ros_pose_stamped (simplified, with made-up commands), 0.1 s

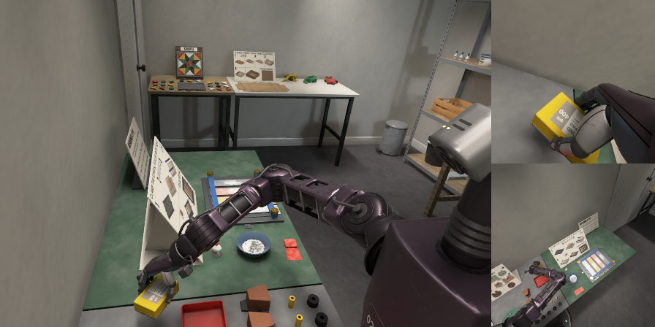R 483 -300 124, 7 16 -98, 91 -42 0, 54, tips 19 10 104, 17 78 107, 2 75 105, -11 73 102, -23 74 92. Base. Camera 433 261 765, -21 -86 -46, -98 20 7
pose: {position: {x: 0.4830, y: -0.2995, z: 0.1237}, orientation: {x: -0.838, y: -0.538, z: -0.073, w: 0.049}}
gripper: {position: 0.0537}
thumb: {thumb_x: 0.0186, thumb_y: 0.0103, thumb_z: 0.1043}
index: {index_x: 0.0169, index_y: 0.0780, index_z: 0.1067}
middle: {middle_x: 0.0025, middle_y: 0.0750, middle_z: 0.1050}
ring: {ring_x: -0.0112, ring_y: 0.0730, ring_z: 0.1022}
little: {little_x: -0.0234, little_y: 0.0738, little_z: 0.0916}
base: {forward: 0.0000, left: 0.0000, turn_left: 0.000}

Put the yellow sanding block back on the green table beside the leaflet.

pose: {position: {x: 0.4823, y: -0.2993, z: 0.1241}, orientation: {x: -0.838, y: -0.538, z: -0.074, w: 0.048}}
gripper: {position: 0.0387}
thumb: {thumb_x: 0.0181, thumb_y: 0.0482, thumb_z: 0.0924}
index: {index_x: 0.0173, index_y: 0.0615, index_z: 0.1073}
middle: {middle_x: 0.0034, middle_y: 0.0595, middle_z: 0.1029}
ring: {ring_x: -0.0105, ring_y: 0.0683, ring_z: 0.1015}
little: {little_x: -0.0234, little_y: 0.0737, little_z: 0.0916}
base: {forward: 0.0110, left: 0.0041, turn_left: 0.000}
